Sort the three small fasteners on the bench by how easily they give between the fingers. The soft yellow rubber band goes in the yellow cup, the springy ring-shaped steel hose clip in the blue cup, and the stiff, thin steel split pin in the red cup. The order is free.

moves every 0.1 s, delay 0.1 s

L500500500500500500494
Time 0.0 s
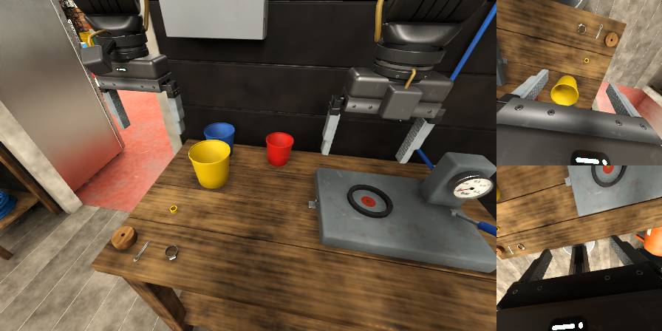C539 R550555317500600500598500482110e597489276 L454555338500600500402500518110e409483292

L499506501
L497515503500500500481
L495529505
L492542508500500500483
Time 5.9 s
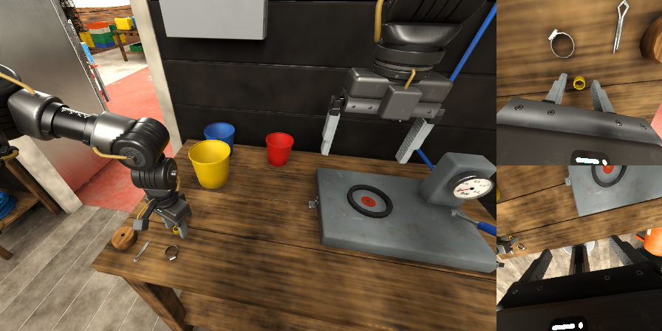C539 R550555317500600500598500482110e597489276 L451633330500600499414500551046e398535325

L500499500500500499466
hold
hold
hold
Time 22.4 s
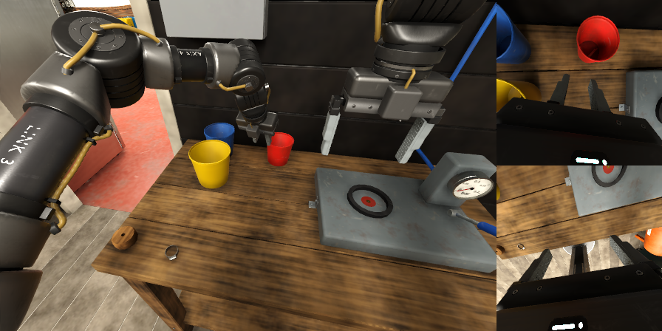C539 R550555317500600500598500482110e597489276 L512597389520590539592497460037e447522330

L459503450488496504504e464488494
L459505449488496504500e464489493
L460506449488496504504
L460507449488495504500
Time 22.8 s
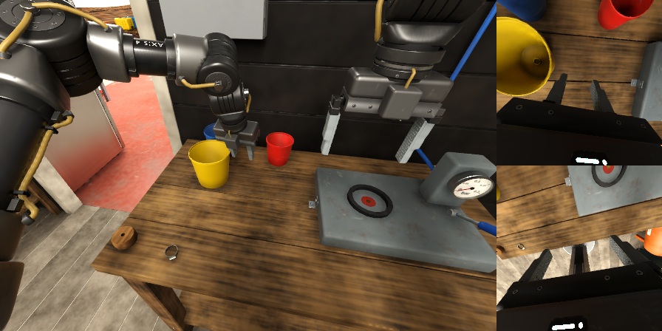C539 R550555317500600500598500482110e597489276 L498597372514595527594496465045e432517328

L460509449488495504504
L460510450489496504500
L460511450488496504503e469501492
L460512449488496504500e470500491
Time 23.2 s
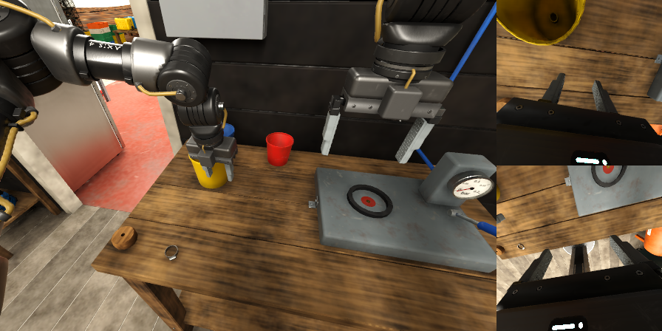C539 R550555317500600500598500482110e597489276 L481600349507599512596496472053e419517326

L461513450488495504500e473495488
L461516450488495504500e473498489
L462518451488495504500
L465523454489496504500
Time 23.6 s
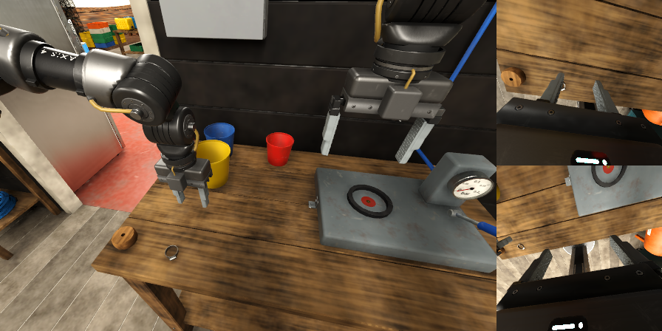C539 R550555317500600500598500482110e597489276 L465606330502600498598498479056e407516321

L469526460490496504500
L478526472493498503500
L489521485496499501500
L496513493
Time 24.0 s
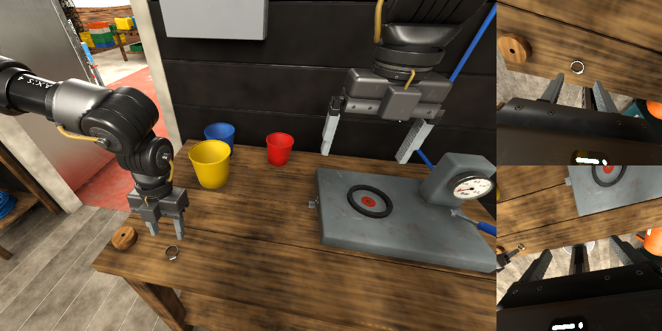C539 R550555317500600500598500482110e598489276 L453615315498599486599500484056e399523321

hold
hold
L500500500
hold
L500505500
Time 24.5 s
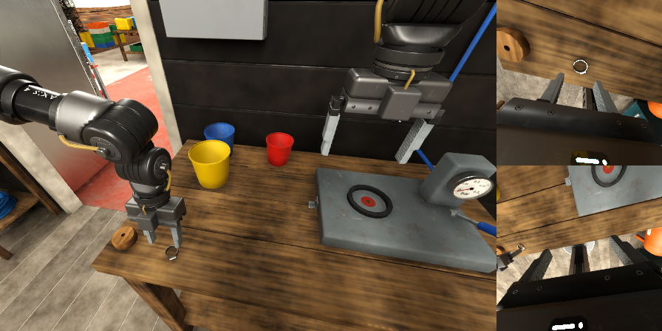C539 R550555317500600500598500482110e597489276 L452618313498599484599500484056e397525322

L500514500
L500523500501500500500
L500528500e507517509
L500526500
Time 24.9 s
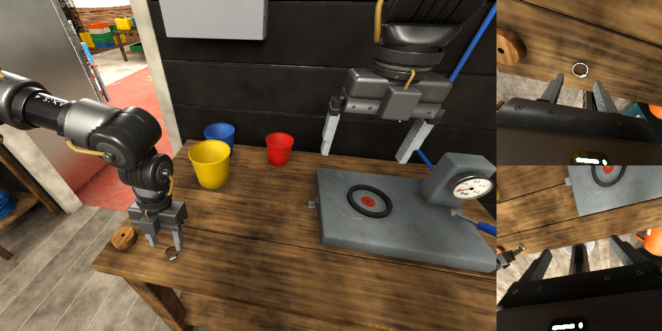C539 R550555317500600500598500482110e597489276 L452623313498599484599500484056e398529323

L500521500500501500500
L500513500
hold
hold
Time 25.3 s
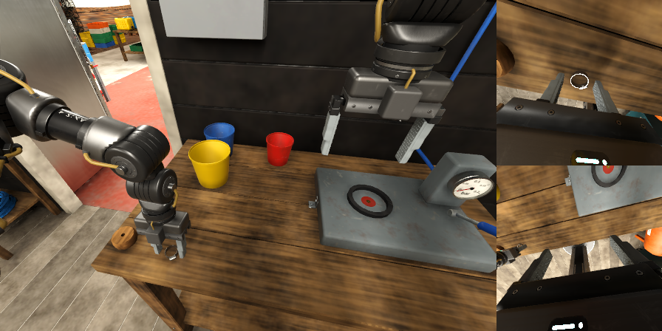C539 R550555317500600500598500482110e597489276 L452632313497599484599500483056e400534326

hold
L500500500500500500472
hold
L500500500
hold
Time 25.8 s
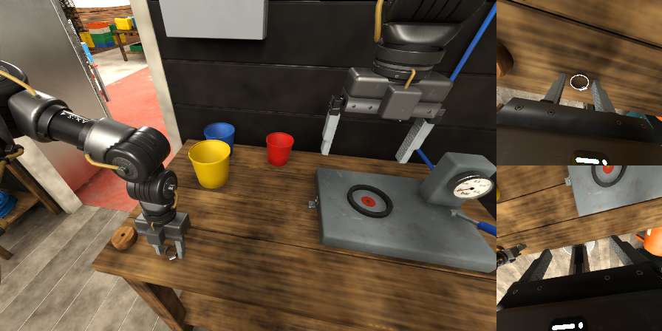C539 R550555317500600500598500482110e597489276 L452632313497599485599500483042e400535326

hold
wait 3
L500490500500500500504
L501479502501500500500
L502465509503500500500
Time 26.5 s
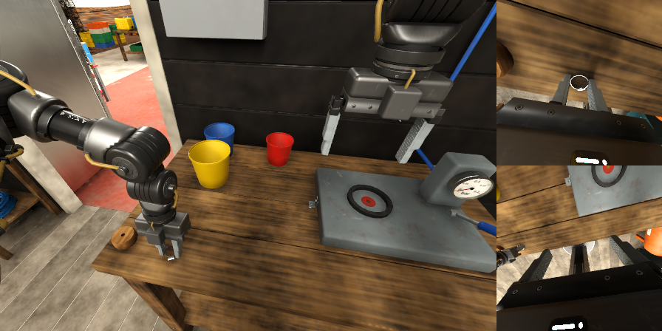C539 R550555317500600500598500482110e597489276 L452631313497599484599500483032e400534326

L504459517505500499500
L506456529507500499500
L508460538509500499500e501472488
L509465546509500499500e506476491
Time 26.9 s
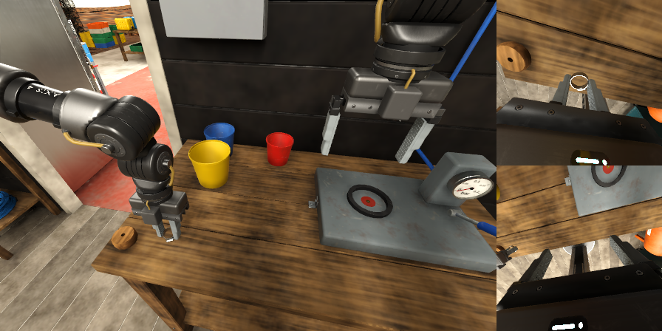C539 R550555317500600500598500482110e597489276 L454616320499600491599500483032e398524321

L510470550509500498500e508482495
L510474553509500498500e510487498
L510477554510501498500e513490501
L510480555510501499500e516493503
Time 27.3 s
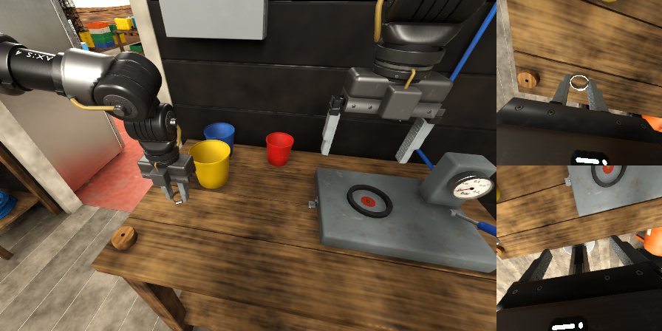C539 R550555317500600500598500482110e597489276 L457603339501600503599500483032e401516319

L511481556510500499500e518494505
L512484557510500498500e520497506
L512485558510500498500
L511487558510500498500
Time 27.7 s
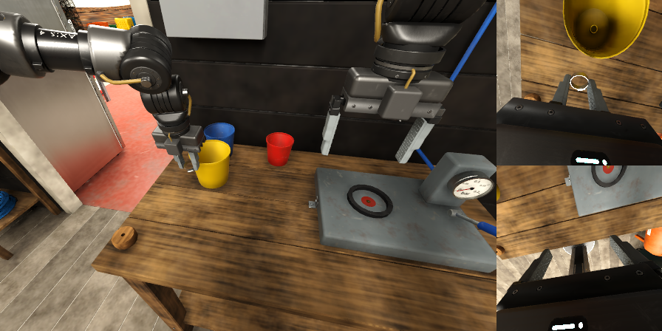C539 R550555317500600500598500482110e597489276 L462595361503599515599500483032e408513320

L511488558510500499500
L512491558510501499500
L512493559510501499500
L512495559510500498500
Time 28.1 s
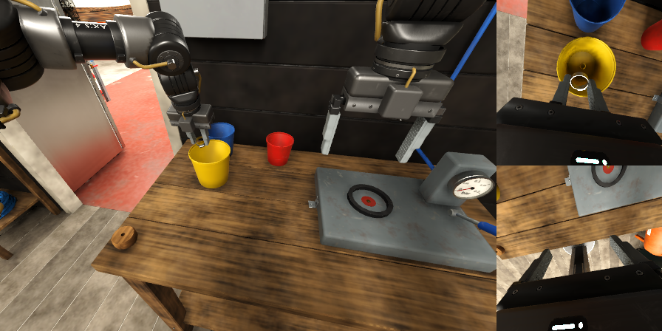C539 R550555317500600500598500482110e597488276 L466590384505596527598500482032e418514324

L512496559510500498500
L512499559510500498500e535514512
L512502558510500498500
L512507556510500499500
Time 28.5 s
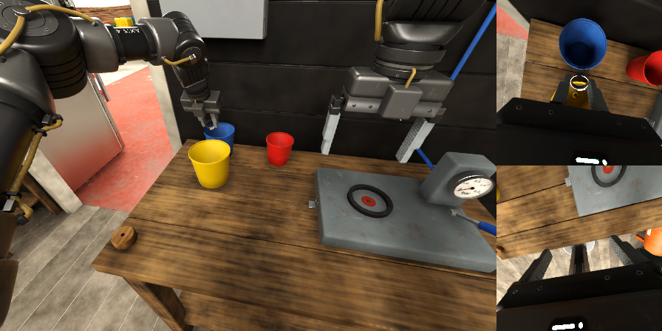C539 R550555317500600500598500482110e597488276 L471588407507592539598500482032e431519329

L510513550509500499500e536536513
L507517535507500499500
L503518520
L501512508
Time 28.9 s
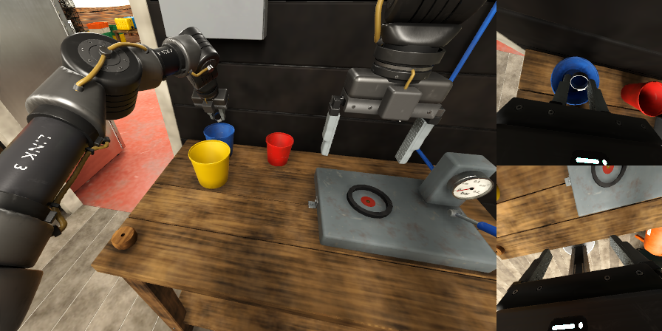C539 R550555317500600500598500482110e597489276 L474592425509587548598500482032e444530333

L500505502
hold
hold
hold
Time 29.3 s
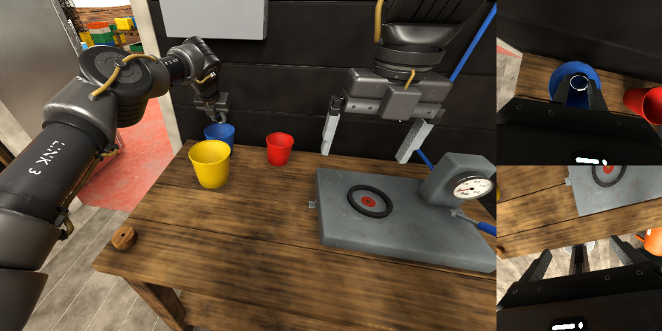C539 R550555317500600500598500482110e597489276 L475595428509586550598500482032e447534334

hold
L499508498
L499517497500501500500
L499529498
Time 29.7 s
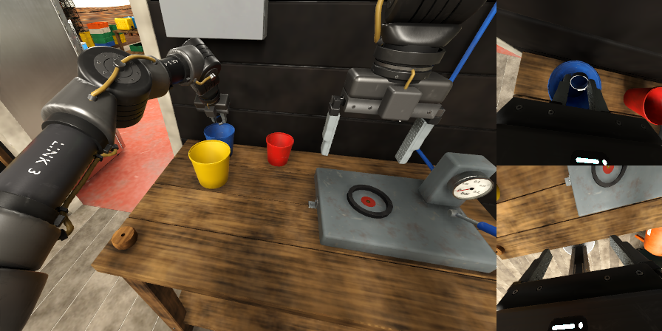C539 R550555317500600500598500482110e597489276 L474597427509586549598500482032e446534334

L499537500499501500500
L500540500
L500535500
L500525499
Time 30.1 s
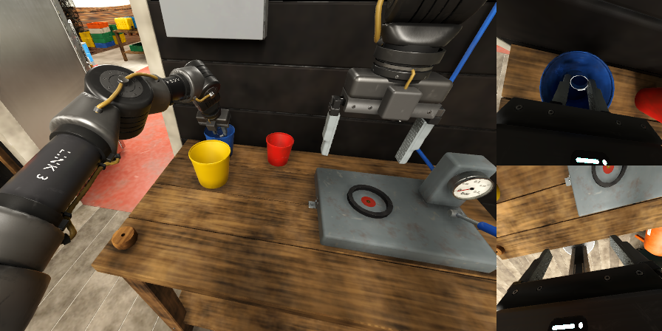C539 R550555317500600500598500482110e597489276 L474611427510587548598500481032e444541336

L500517499501500500511
L500508500
hold
hold
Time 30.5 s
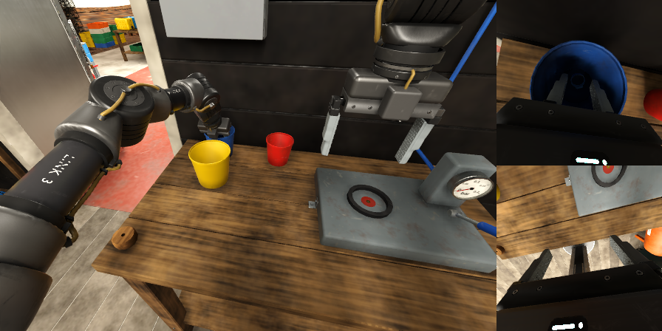C539 R550555317500600500598500482110e597489276 L474618427510587549598500481043e443545337

hold
hold
hold
L500489499
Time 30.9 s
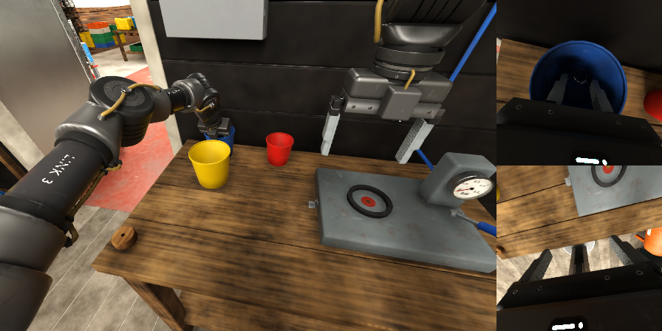C539 R550555317500600500598500482110e597489276 L474618427510587549598500481043e442545337

L500477500
L500460500
L499450497500500500510
L498445489
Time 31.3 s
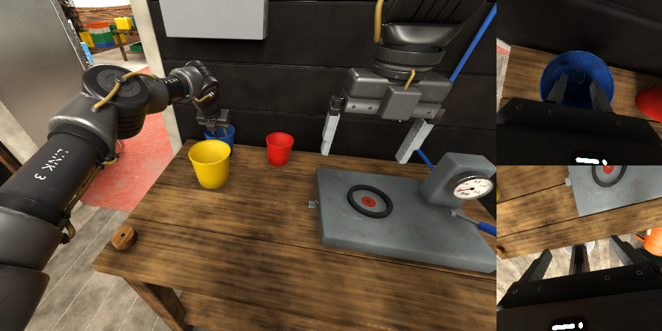C539 R550555317500600500598500482110e597489276 L474607427510586549598500480043e443541336

L495448478499500500526
L493458465
L491470458500500500508
L492483461
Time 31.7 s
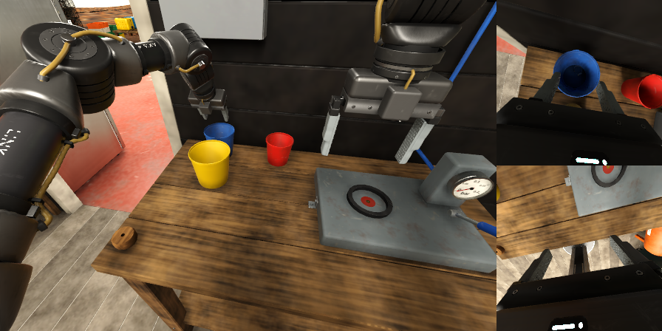C539 R550555317500600500598500482110e597489276 L473588417510587549598500481075e435526332

L494491471
L497498485
L500501494
hold
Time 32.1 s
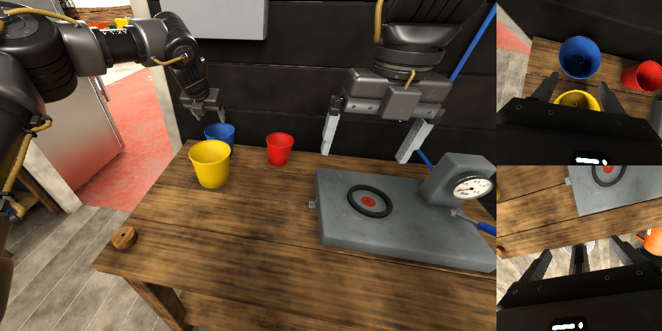C539 R550555317500600500598500482110e598489276 L471585408510586550598500480075e423520328

hold
hold
hold
hold
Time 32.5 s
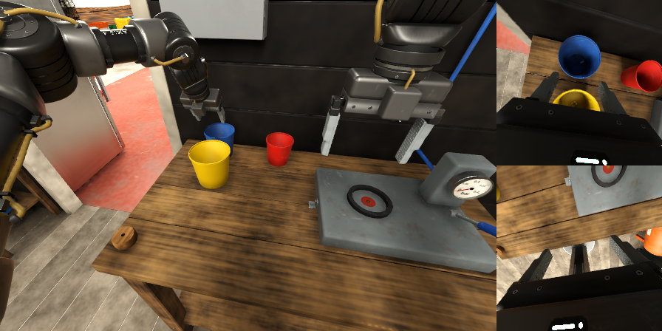C539 R550555317500600500598500482110e597489276 L471585407510587549598500480075e423520328

hold
hold
hold
hold
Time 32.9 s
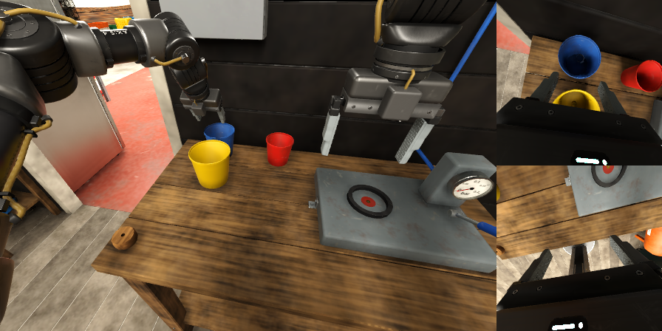C539 R550555317500600500598500482110e597489276 L471585407510587549598500480075e423520328

hold
hold
hold
hold
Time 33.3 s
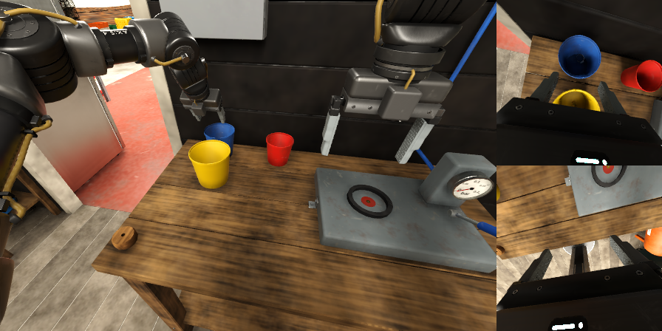C539 R550555317500600500598500482110e597489276 L471585407510587549598500480075e423520328

done
